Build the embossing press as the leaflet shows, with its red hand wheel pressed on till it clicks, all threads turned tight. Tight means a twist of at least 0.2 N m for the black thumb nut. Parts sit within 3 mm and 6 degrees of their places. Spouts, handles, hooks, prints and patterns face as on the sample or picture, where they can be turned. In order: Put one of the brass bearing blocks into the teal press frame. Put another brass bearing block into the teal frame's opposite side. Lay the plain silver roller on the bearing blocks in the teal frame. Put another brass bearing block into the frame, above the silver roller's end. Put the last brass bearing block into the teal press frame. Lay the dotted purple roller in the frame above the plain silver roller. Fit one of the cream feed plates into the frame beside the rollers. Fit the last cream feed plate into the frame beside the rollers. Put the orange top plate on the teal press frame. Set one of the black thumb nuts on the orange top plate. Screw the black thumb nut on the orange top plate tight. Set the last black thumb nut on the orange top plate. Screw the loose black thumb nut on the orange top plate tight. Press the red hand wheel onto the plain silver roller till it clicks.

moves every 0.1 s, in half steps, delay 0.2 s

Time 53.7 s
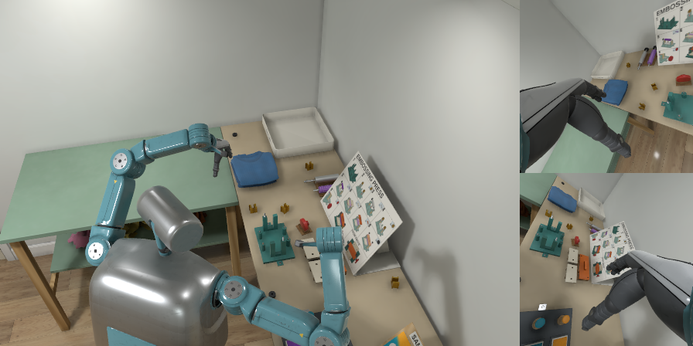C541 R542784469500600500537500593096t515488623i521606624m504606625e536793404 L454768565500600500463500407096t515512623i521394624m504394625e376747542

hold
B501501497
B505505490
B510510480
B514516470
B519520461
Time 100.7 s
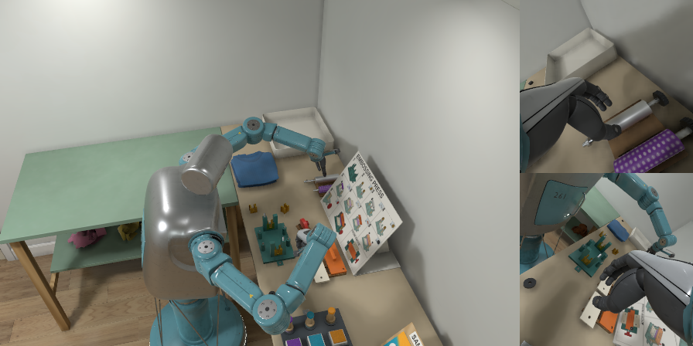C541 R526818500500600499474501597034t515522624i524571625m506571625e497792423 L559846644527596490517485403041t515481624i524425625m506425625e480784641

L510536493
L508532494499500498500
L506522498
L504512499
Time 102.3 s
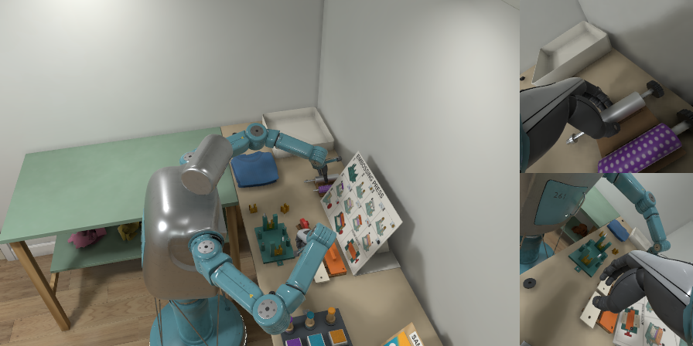C541 R526818500500600499474501597034t515522624i524571625m506571625e497792423 L562856643527596489517484403032t515476624i524430625m506429625e483790638

Lt500491498i499504499m500507498
Lt502481495i499509498m500511497
Lt503475492i499513497m499513496
Lt502477492
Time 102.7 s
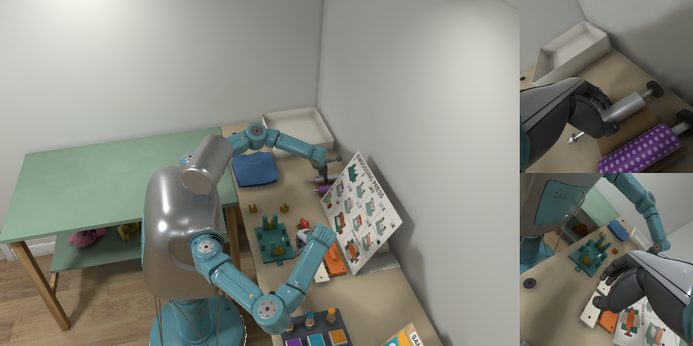C541 R526818500500600499474501597034t515522624i524571625m506571625e497792423 L562856643527596489517484403029t515474624i523431625m507430625e483790638

Lt502476492i498514496m499514495
hold
hold
L501488497
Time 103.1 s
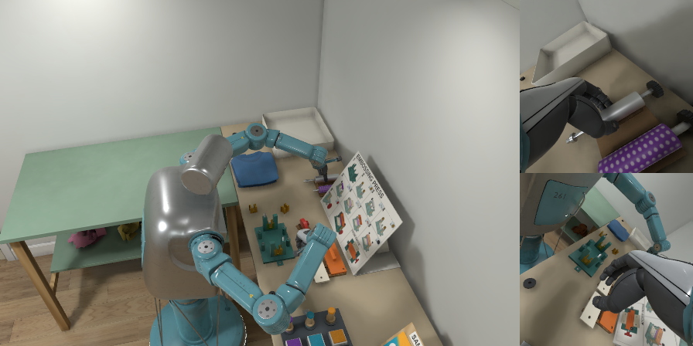C541 R526818500500600499474501597034t515522624i524571625m506571625e497792423 L562856643527596489517484403027t515473624i523431625m506430625e483790638

L501472497
L500442500
L499420503
L499406503e494452499
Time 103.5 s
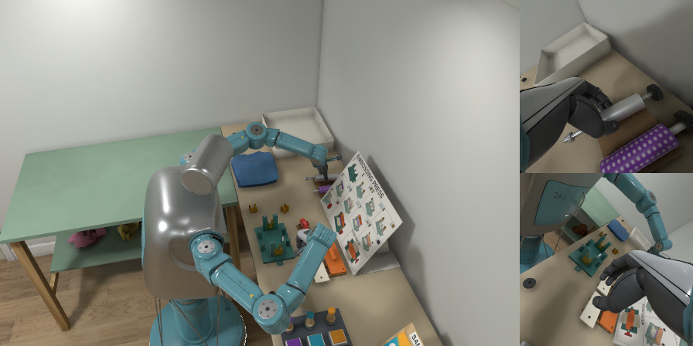C541 R527818500500600499474501597034t515522624i524571625m506571625e497792423 L562852642527596489517484403027t515473624i523431625m506431625e483789638

L498404501e497452495
L497404499e497454492
L495406496500504500500e491454494
L487414487503516501500
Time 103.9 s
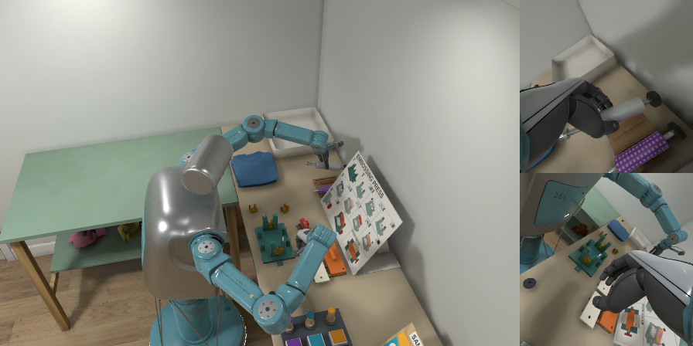C541 R527818500500600499474501597034t515522624i524571625m506571625e497792423 L562833643527596489517484403026t515473624i523432625m506431625e481780638

L479426476504526499500
L472448473504532499500
L470466469506536501500
L469480468506538501500
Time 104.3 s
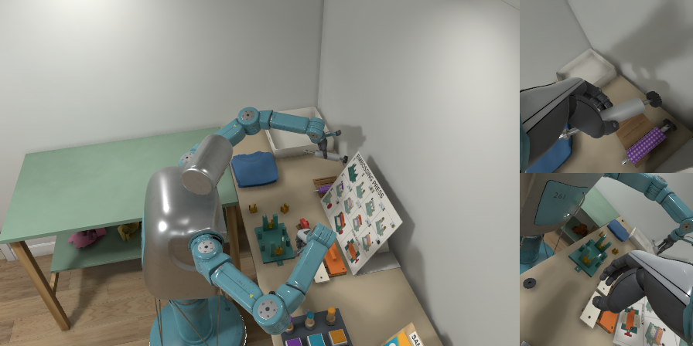C541 R526818500500600499474501597034t515522624i524571625m506571625e497792423 L558816639526596488504486401026t515473624i523432625m506431625e478771639

L470486465506538498500
L468492466504538499500e467486527
L468494466506538501500
L468496466506538501500
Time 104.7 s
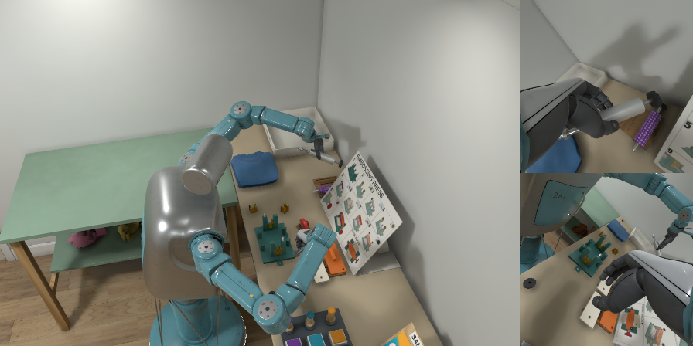C541 R526818500500600499474501597034t515522624i524571625m506571625e497792423 L552813632522597486477491403026t515473624i523432625m506431625e470768646

L468496466504538499500
L468496466504538499500
L467494464506538501500
L467494464507538500500
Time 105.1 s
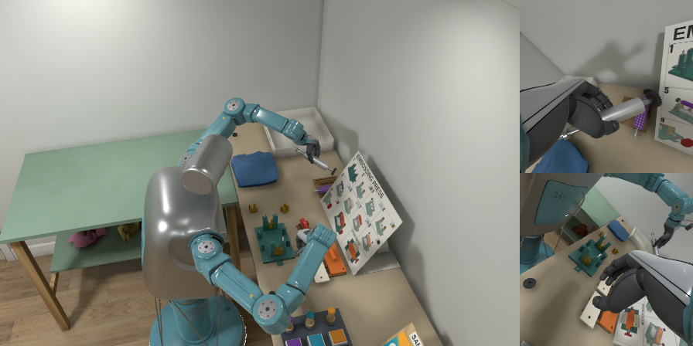C541 R527818500500600499474501597034t515522624i524571625m506571625e497792423 L545812625517597484450495413026t515473624i523432625m506431625e464767651

L468496466504538499500
L468496466506538501500e475500517
L470496465506538501500e477496513
L470494465506538501500e478502514
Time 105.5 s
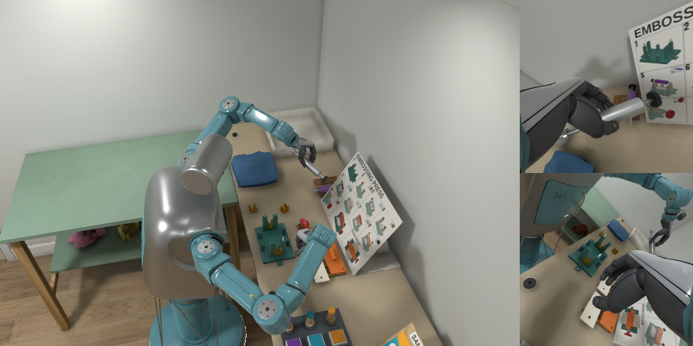C541 R526818500500600499474501597034t515522624i524571625m506571625e497792423 L537812617513598485428499430026t515473624i523432625m506431625e458767655

L468494466504538499500e478504514
L468496466504538499500e479500512
L467496464506538501500
L467496464506538501500
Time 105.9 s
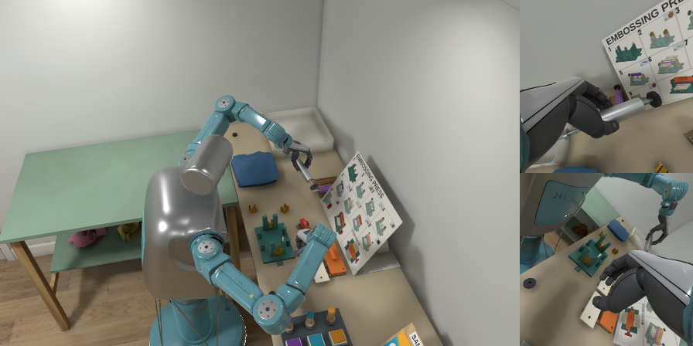C541 R527818500500600499474501597034t515522624i524571625m506571625e497792423 L531811610509599486411501453026t515473624i523432625m506431625e454768658

L470496465506538498500
L470496465504538499500
L470494465506538501500
L471494467506538501500
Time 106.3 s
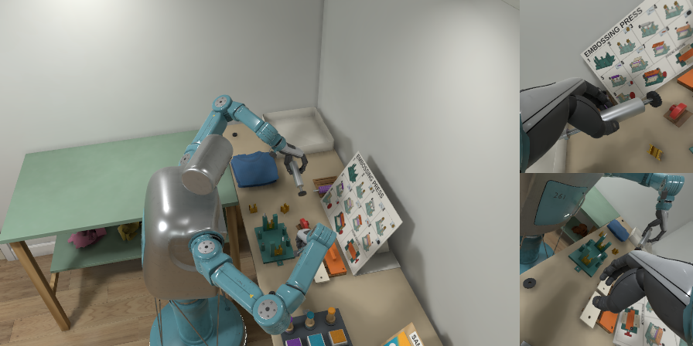C541 R527818500500600499474501597034t515522624i524571625m506571625e497792423 L525811603506599489403503477026t515473624i523432625m506431625e451768660

L472496468504538499500
L473496470503536501500
L477494469504536502500
L478496471504538502500e499496498
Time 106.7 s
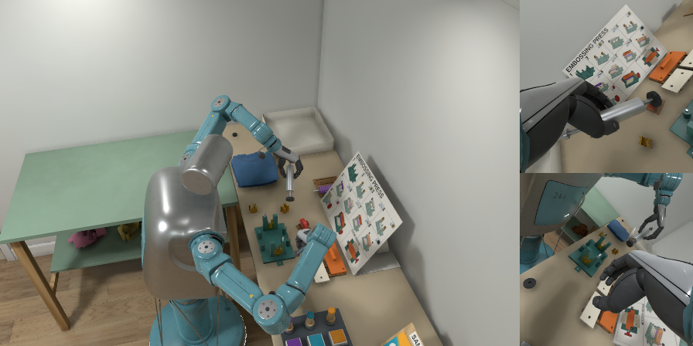C541 R526818500500600499474501597034t515522624i524571625m506571625e497792423 L517810596503600492400503508026t515473624i523432625m506431625e449769661

L480496470503538501500
L481496472503536501500
L481496472502536503500
L484496472502538503500
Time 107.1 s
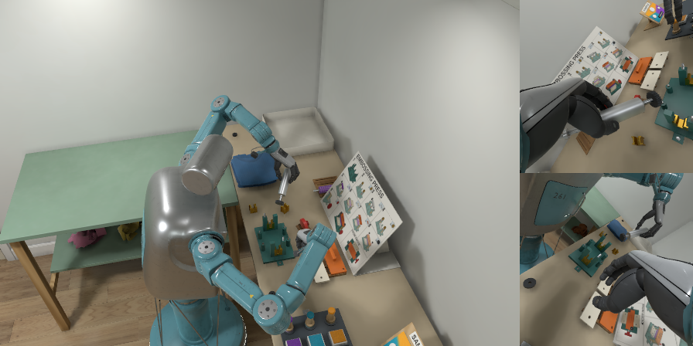C541 R526818500500600499474501597034t515522624i524571625m506571625e497792423 L513810589500600495406502535026t515473624i523432625m506431625e449769661

L485496474502538503500
L486496476502538503500
L485496474502538503500
L488496474501538502500
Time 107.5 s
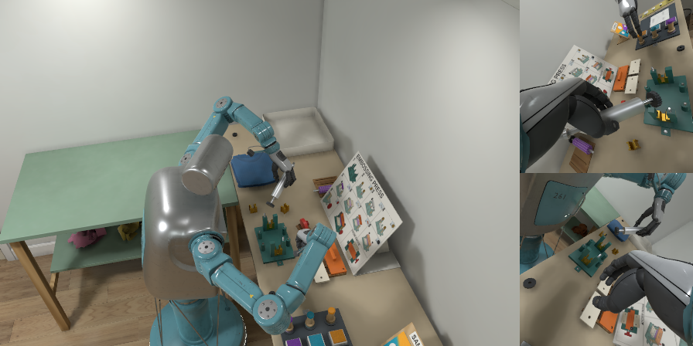C541 R526818500500600499474501597034t515522624i524571625m506571625e497792423 L509809584497600497420499560026t515473624i523432625m506431625e452770660

L491496475501538502500e523502487
L491496475502538503500e527498482
L489494476502538503500e528500481
L491494475501538504500e531506482
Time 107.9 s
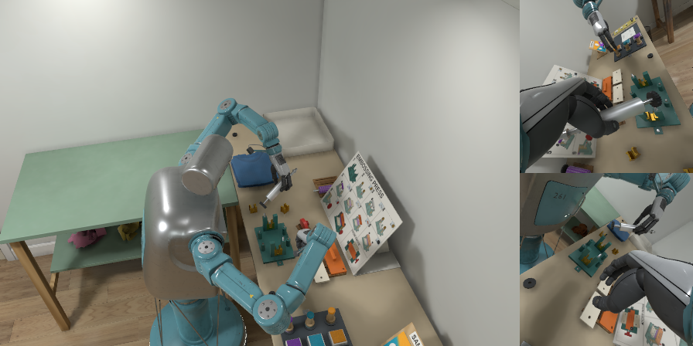C541 R526818500500600499474501597034t515522624i524571625m506571625e497792423 L507809578495600500440497580026t515473624i523432625m506431625e456771658

L492496477501538504500e532504479
L493498478501538504500
L495496477502538503500
L495496477502538503500
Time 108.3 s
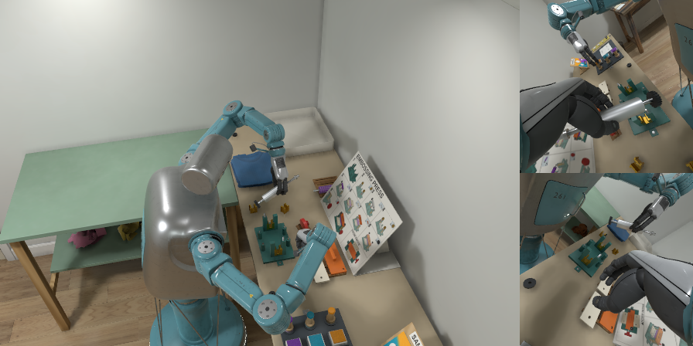C541 R526818500500600499474501597034t515522624i524571625m506571625e497792423 L505808573492600503465494593026t515473624i523432625m506431625e463772654

L495496477502538506500
L495496477502538506500
L497496478502538506500
L497496478501538504500e533504463
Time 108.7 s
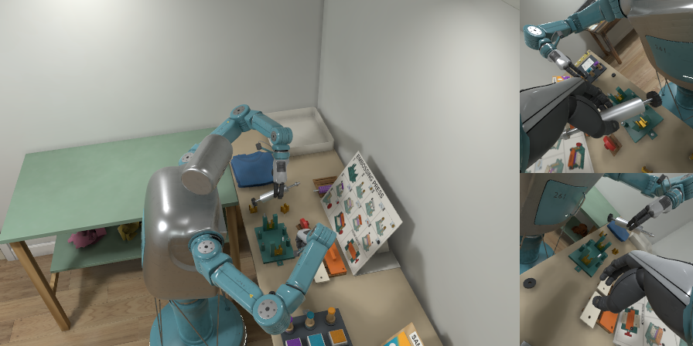C541 R526818500500600499474501597034t515522624i524571625m506571625e497792423 L503807569490599507493492599026t515473624i523432625m506431625e470773649

L497496481501538504500e533500459
L497496481502538506500e532500457
L497496478502538506500e532504455
L497496478501538504500e531504453
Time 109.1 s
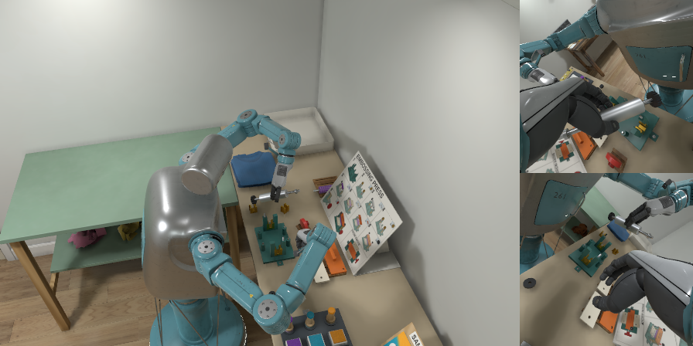C541 R526818500500600499474501597034t515522624i524571625m506571625e497792423 L503807564489599511522492597026t515473624i523432625m506431625e478775641

L498494479501538504500e528504452
L497496481502538506500e528502448
L498496479502538506500e525500447
L497496478502538503500e522500447
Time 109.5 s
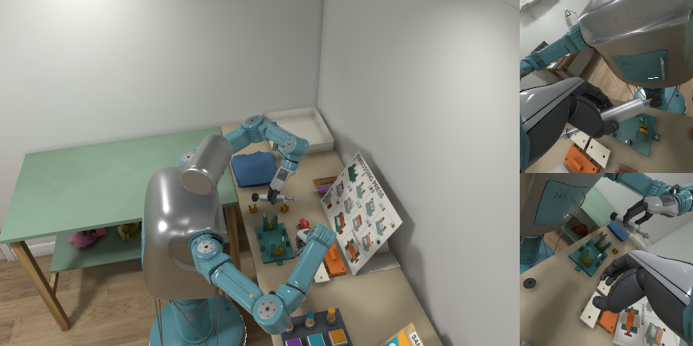C541 R526818500500600499474501597034t515522624i524571625m506571625e497792423 L502806560489598514548493587026t515473624i523432625m506431625e484776631

L497498478502538503500e521504445
L498500479502538506500e518504445
L497502481502538506500e517502443
L497504481501538504500e516504444
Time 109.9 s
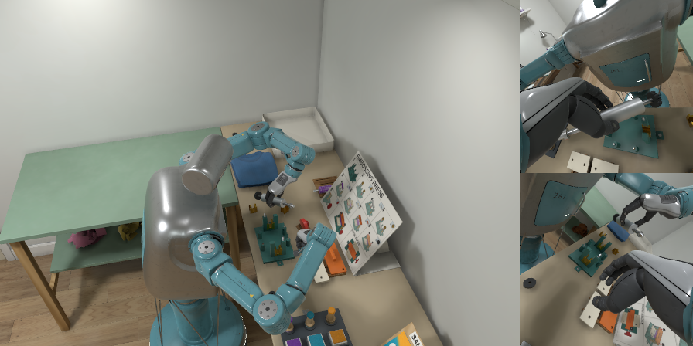C541 R526818500500600499474501597034t515522624i524571625m506571625e497792423 L502806556490598518571494570026t515473624i523432625m506431625e489776620

L497506478501538504500e511502445
L498512479503538505500e506502448
L497516481503536505500e503492450
L497510488501522502500e500488471
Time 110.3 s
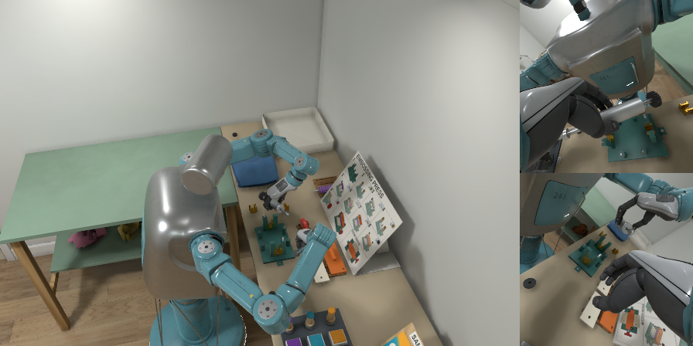C541 R526818500500600499474501597034t515522624i524571625m506571625e497792423 L501808552492597521588497547026t515473624i523432625m506431625e492777608

L498502497500508500500
hold
Lt501476492i500512497m500512496
L501500497500502500500
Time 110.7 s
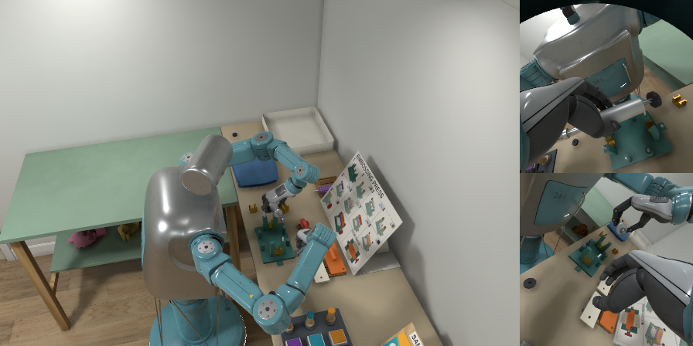C541 R526818500500600499474501597034t515522624i524571625m506571625e497792423 L501810550494597523594498534026t515473624i523432625m506431625e493776602

L499518491501512502500e501500483
L498540487502522503500e501504473
L499560488501520502500e506520479
L501572494501512502500e507534493
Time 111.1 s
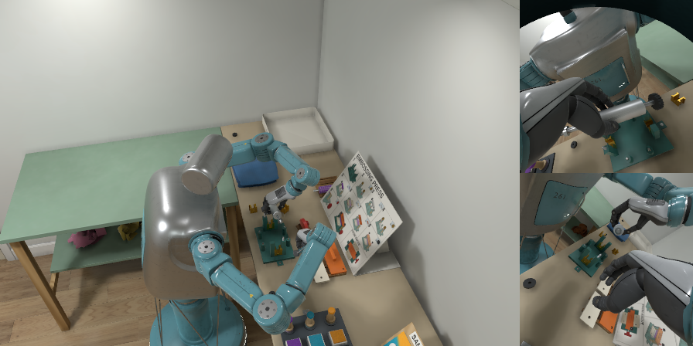C541 R526818500500600499474501597034t515522624i524571625m506571625e497792423 L501813549494597524596499529026t514473624i525433625m507431625e493776600

L500570500e507534500
L499560498t504476492m499514495e503530505
L499540498e502522503
L500524500e501512502
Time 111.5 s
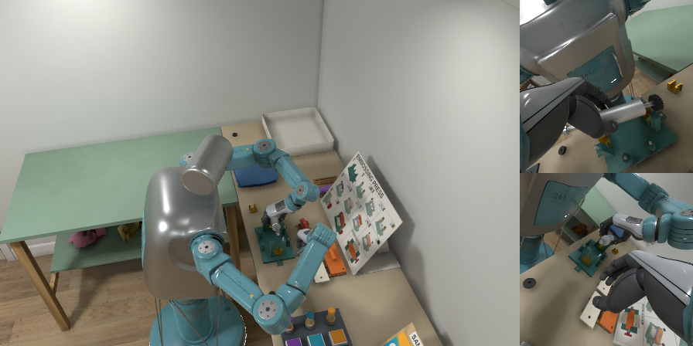C541 R527818500500600499474501597034t515522624i524571625m506571625e497792423 L501827548495597525598500521026t513473624i525433625m507431625e494782597

L500512500
L500506500
hold
hold
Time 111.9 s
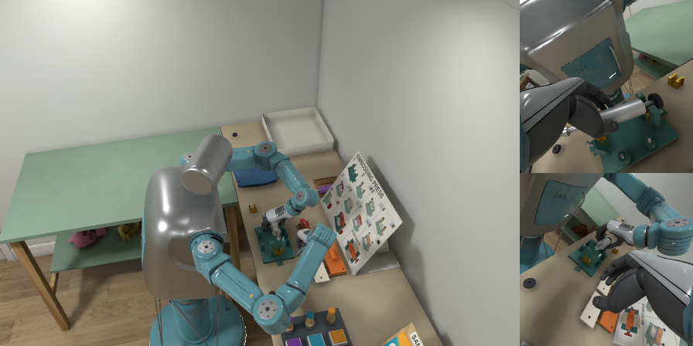C541 R527818500500600499474501597034t515522624i524571625m506571625e497792423 L501833548495597525598500521026t514473624i525433625m507431625e495786598

hold
L501498497506500501500t505476492
L499496496514498503500
L500496493524496503500
L500498493529494505500
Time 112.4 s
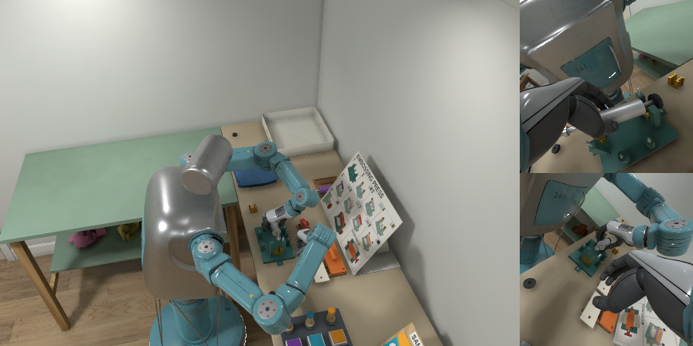C541 R526818500500600499474501597034t515522624i524571625m506571625e497792423 L501833548495596526598500521026t514473624i525433625m506431625e495786597

L503498493527494504500
L501498494522496505500e493488457
L501498497514498503500e493480468
L501498497508498502500e495482477
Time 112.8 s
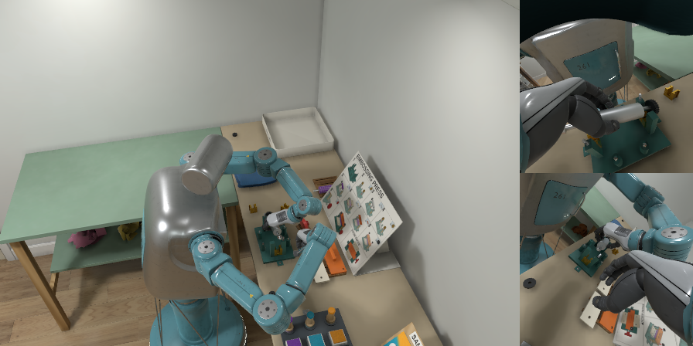C541 R526818500500600499474501597034t515522624i524571625m506571625e497792423 L501832547490590543597499525025t516473624i525434625m506431625e494786588

L501498497506498501500
hold
hold
hold
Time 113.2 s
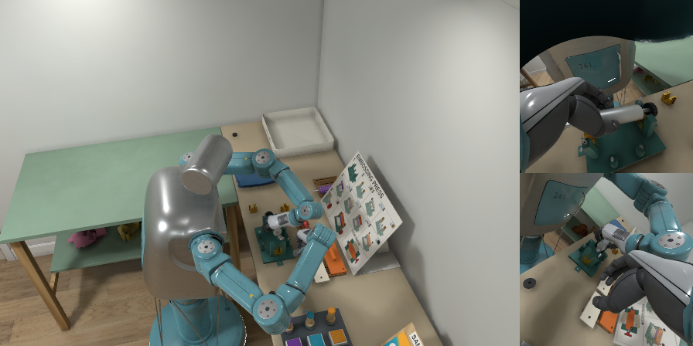C541 R526818500500600499474501597034t515522624i524571625m506571625e497792423 L501832547488586550597498526025t516473624i525435625m506431625e493783583

L498504504501504502500e498498501
L497510509499506503500e503500501
L497516507499504503500t501476492i498509497e502508503
L499518503t500477492i498508498m499516494e504518502
L500524500498500501500i499505499m500506499e503522505
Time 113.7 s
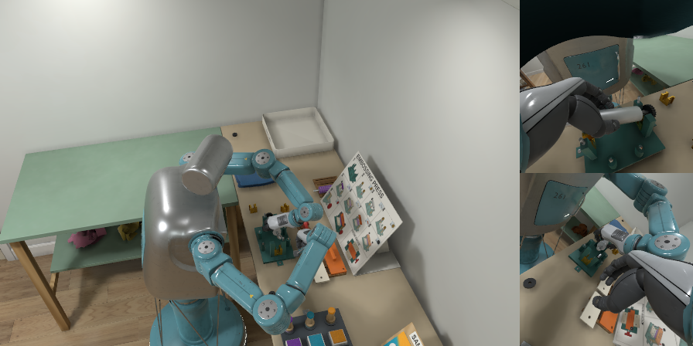C541 R526818500500600499474501597034t515522624i524571625m506571625e497792423 L501833548488585551597499524021t517470624i524438624m506431626e493783583

L502524499497500499500t498516507i501494503m501494505e503522505
L502522499496500498500t498513507i501498503m501497505e503520508
L500514500t498509505i501499502m500499503
Lt499499501i500504500m500504500
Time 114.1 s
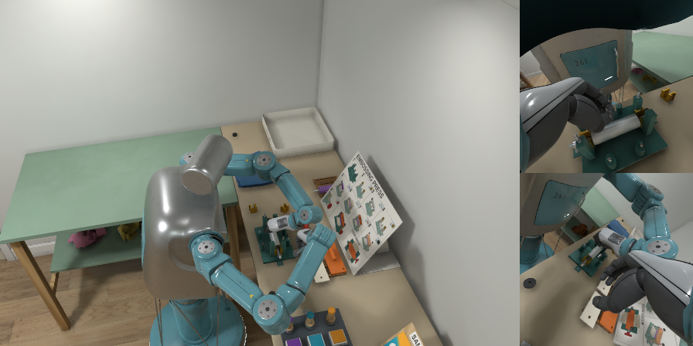C541 R526818500500600499474501597034t515522624i524571625m506571625e497792423 L501838548488586550597500523000t517454619i523442624m506445622e494787584

Lt500495500i500506500m500505500
L500500500t500495500i500506500m500505500
L500498500t500504500i500498500m500495500
L500488500t500512500i500490499m500488500
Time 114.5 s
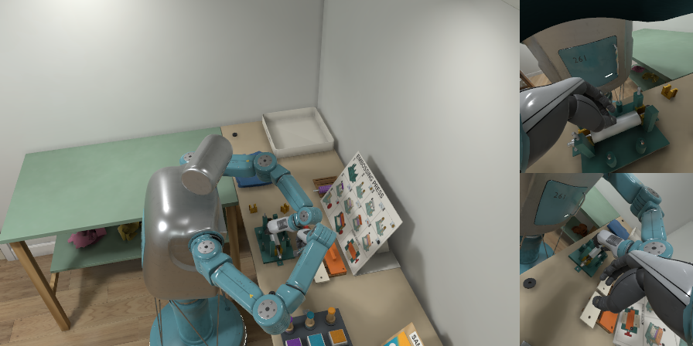C541 R526818500500600499474501597034t515522624i524571625m506571625e497792423 L501840548489587549597500523003t515462624i524443626m506445625e494789584

R499500503 L500474500t500517500i500484500m500483500
R498502511500498500500 L500454507499496498500t500517500i500483500m500484500
R497506524500496500500 L498440518498492497500i500489500e500456529
R495512547500492500500 L498446540497482495500e500462565
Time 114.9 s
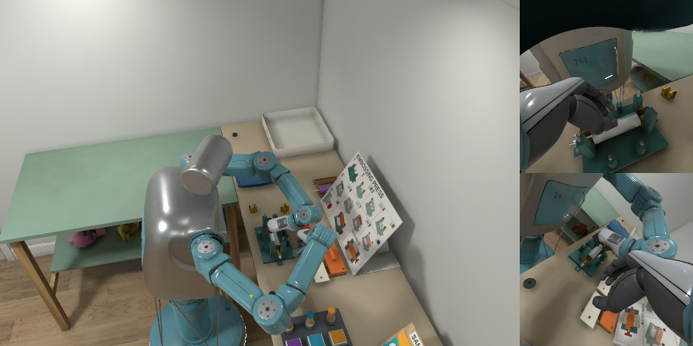C541 R526818500500600499474501597034t515522624i524571625m506571625e497792423 L501837548489587549597500523019t515470624i524436625m506436625e494788585

R492516568500490500500 L496462560494472492500e500478598
R490520586500486500500 L497478572493466490500e492486615
R486522595500484500500 L497486572492464488500e484486614
R487524600500484500500 L496488570493464490500e474482609
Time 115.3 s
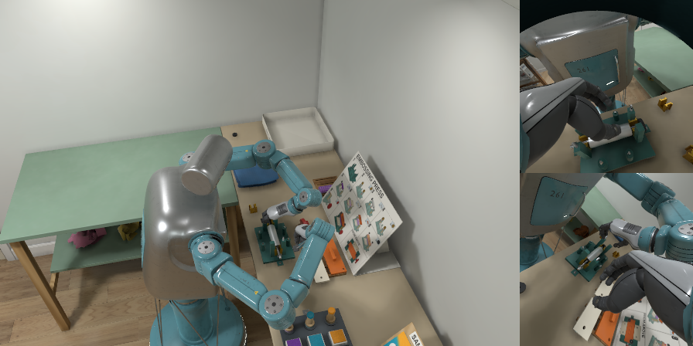C541 R525821509500600499469501595034t515522624i524571625m506571625e502792429 L500827555487588545593496535040t515481624i524425625m506425625e494781598

R487526600500484500500 L494490571492466491500
R487524600502484499500 L495490573493466490500
R485522601502484499500 L495490573492466488500
R485524601503486501500e531504590 L496488570492466488500
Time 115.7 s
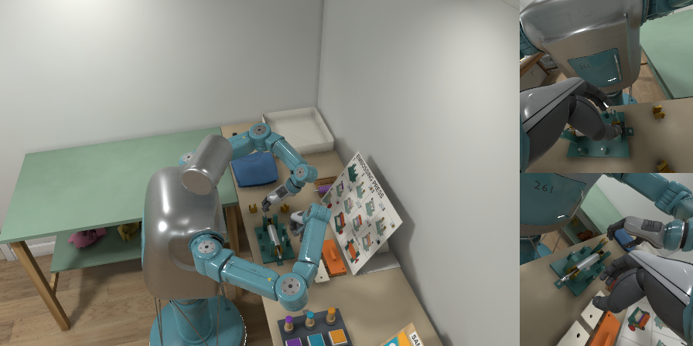C541 R523826530500600499458501591034t515522624i524571625m506571625e513793445 L499824570483592536581492559041t515481624i524425625m506425625e489777622

R487524600501484502500 L494488571493466490500e441494585
R487524600502484499500 L494488571493466490500e437494578
R487524600502484499500 L495490573493466490500e432500574
R487524600502484499500 L495490573492466488500e428506569
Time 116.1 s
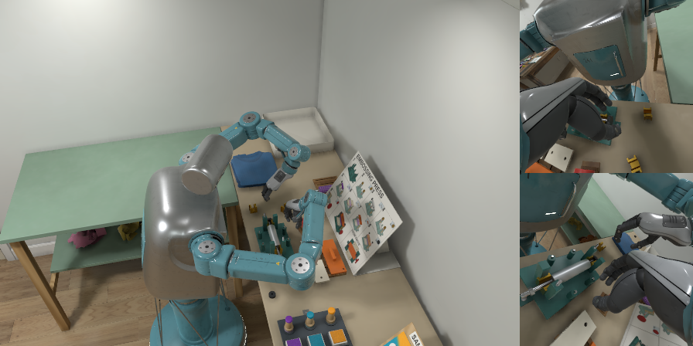C541 R520831552500600499448500585034t515522624i524571625m506571625e520794465 L498822585484595526562489578041t515481624i524425625m506425625e478777642

R487524600500484500500 L494490571492466488500e425510564
R487524600500484500500 L494490571492466488500e426508554
R487524600502486499500 L494488571493466490500
R486522595502486499500e469500605 L493488569493466490500
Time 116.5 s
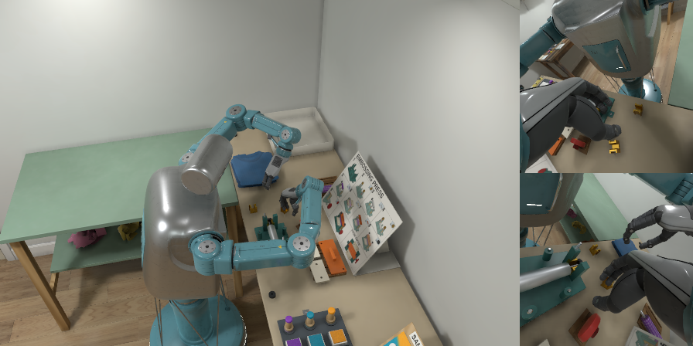C541 R517836573500600499438500578034t515522624i524571625m506571625e521796488 L497820600486598517540490591041t515481624i524425625m506425625e462778657

R489526584502486499500e465496600 L494490571493466490500
R495528561 L495490573492466488500
R498532533502496499500 L493488569492466488500
R499530510 L492490568493468490500
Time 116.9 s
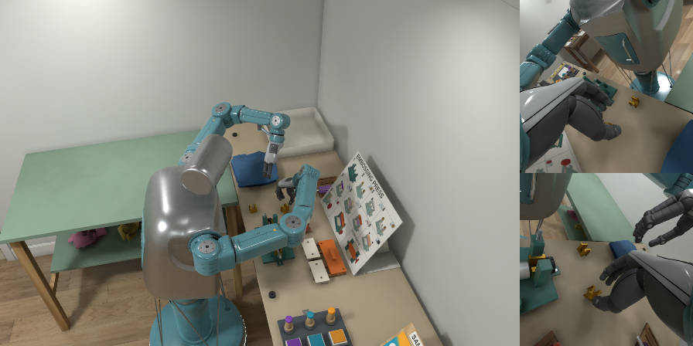C541 R514841593499600499430500571034t515522624i524571625m506571625e515797511 L496818615491599509514493599041t515481624i524425625m506425625e446781666

R501522502 L495490565493470490500
R501512502 L495492551494476492500
R500506500 L496496534498482494500
L499498517
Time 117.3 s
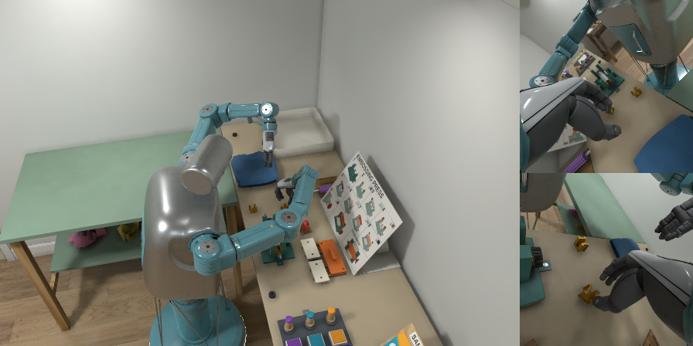C541 R514847597500600500428500570034t515522624i524571625m506571625e512800516 L495815629498600501490499599041t515481624i524425625m506425625e432785671

L501500504500498500500
hold
hold
R498510497500502500500
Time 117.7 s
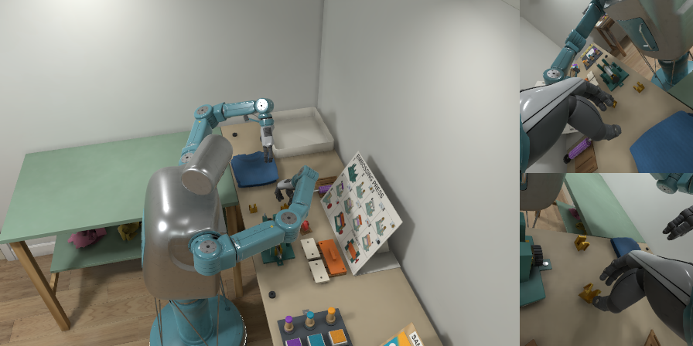C541 R514848598500600500428500570034t515522624i524571625m506571625e512800516 L495815634500600500482500598041t515481624i524425625m506425625e427787671

R496520493500504500500
R497532495
R501536497500502500500
R499530498
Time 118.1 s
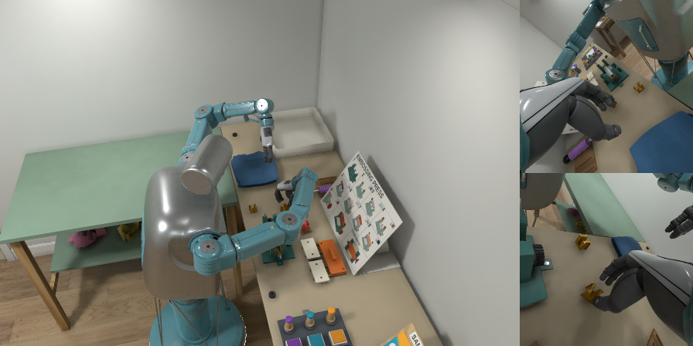C541 R513850597500600500429500571034t515522624i524571625m506571625e513802515 L495815634500600500482500598041t515481624i524425625m506425625e427787671

R500520500
R500512500
R500508500
hold
